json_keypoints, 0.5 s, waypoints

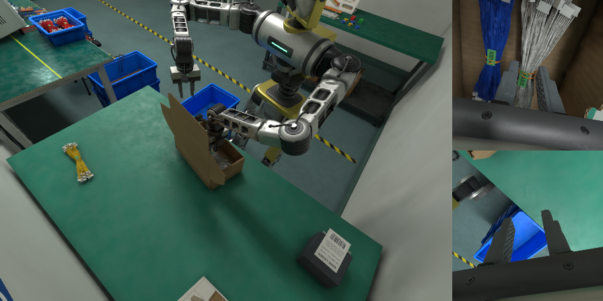R 380 -210 182, 0 0 -100, 94 -34 0, 36. L 409 19 46, 7 0 -100, -100 0 -7, 24. Base. Camera 768 451 787, -44 -42 -79, -77 63 9
{"right": {"points": [379.7, -210.1, 302.4, 353.6, -200.5, 182.4, 406.0, -219.6, 182.4]}, "left": {"points": [401.3, 19.3, 166.1, 387.6, 18.8, 44.9, 431.0, 18.8, 47.8]}, "base": [0.0, 0.0, 0.000]}

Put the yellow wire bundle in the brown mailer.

{"right": {"points": [379.6, -210.4, 302.4, 353.5, -200.8, 182.4, 405.9, -219.8, 182.4]}, "left": {"points": [402.0, 18.5, 150.5, 382.9, 19.0, 28.8, 438.3, 18.9, 32.8]}, "base": [0.2, 0.0, 0.000]}
